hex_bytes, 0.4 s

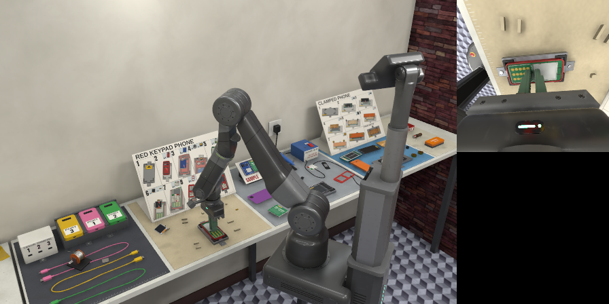R -92 1076 1377, 0 100 0, -52 0 85, 8. Base. Camera 1931, -1 47 88, 100 3 0

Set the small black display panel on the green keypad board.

9348E96727F376D78FE3D800800800
